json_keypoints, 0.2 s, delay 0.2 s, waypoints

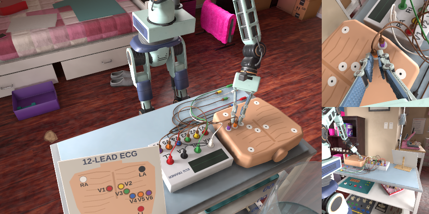R 648 44 111, 44 -45 -78, -70 -71 2, 13. Base. Camera 1157 -542 860, -65 31 -69, 43 90 0
{"arm": {"points": [595.6, 97.1, 205.3, 659.6, 55.5, 111.2, 636.4, 31.9, 111.7]}, "base": [0.0, 0.0, 0.000]}

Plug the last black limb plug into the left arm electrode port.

{"arm": {"points": [593.4, 97.0, 207.5, 660.7, 59.2, 113.4, 631.7, 29.9, 113.5]}, "base": [-0.1, -0.1, 0.000]}
